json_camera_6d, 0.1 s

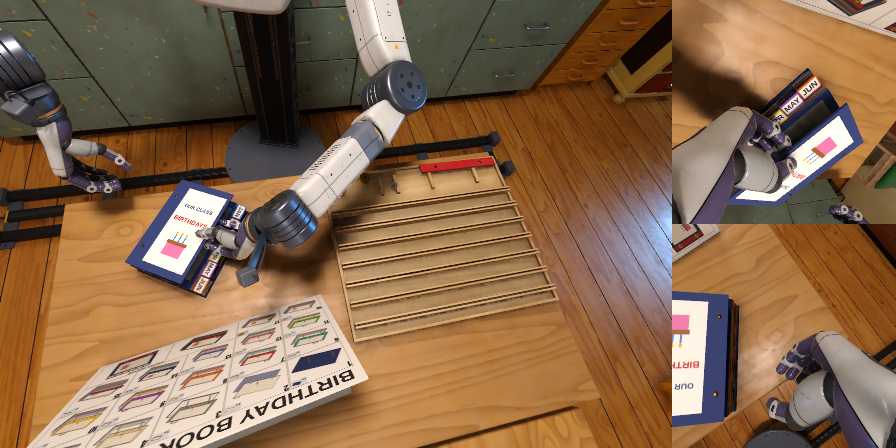R -430 -97 610, 54 24 81, -63 75 20, 31, tips 15 24 124, 21 70 125, 4 70 125, -13 71 121, -27 73 109. L -258 19 600, -95 -23 22, -5 -57 -82, 0, tips 18 -44 122, 23 -57 124, 5 -55 122, -12 -57 121, -27 -59 109. Base. Camera 656, 8 -39 -92
{"right": {"position": [-0.430, -0.097, 0.610], "rotation": [0.560, 0.613, -0.558, -0.627, 0.753, 0.197], "gripper": 0.031, "thumb": [0.015, 0.024, 0.124], "index": [0.021, 0.070, 0.125], "middle": [0.004, 0.070, 0.125], "ring": [-0.013, 0.071, 0.121], "little": [-0.027, 0.073, 0.109]}, "left": {"position": [-0.258, 0.019, 0.600], "rotation": [-0.312, 0.790, -0.529, -0.048, -0.569, -0.821], "gripper": 0.000, "thumb": [0.018, -0.044, 0.122], "index": [0.023, -0.057, 0.124], "middle": [0.005, -0.055, 0.122], "ring": [-0.012, -0.057, 0.121], "little": [-0.027, -0.059, 0.109]}, "base": [0.000, 0.000, 0.000]}

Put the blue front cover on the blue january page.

{"right": {"position": [-0.430, -0.097, 0.610], "rotation": [0.560, 0.612, -0.558, -0.627, 0.753, 0.198], "gripper": 0.031, "thumb": [0.015, 0.024, 0.124], "index": [0.021, 0.070, 0.125], "middle": [0.004, 0.070, 0.125], "ring": [-0.013, 0.071, 0.121], "little": [-0.027, 0.073, 0.109]}, "left": {"position": [-0.258, 0.019, 0.601], "rotation": [-0.316, 0.792, -0.523, -0.074, -0.570, -0.818], "gripper": 0.000, "thumb": [0.021, -0.065, 0.111], "index": [0.021, -0.045, 0.118], "middle": [0.005, -0.046, 0.117], "ring": [-0.012, -0.057, 0.121], "little": [-0.027, -0.060, 0.109]}, "base": [0.000, 0.000, 0.000]}
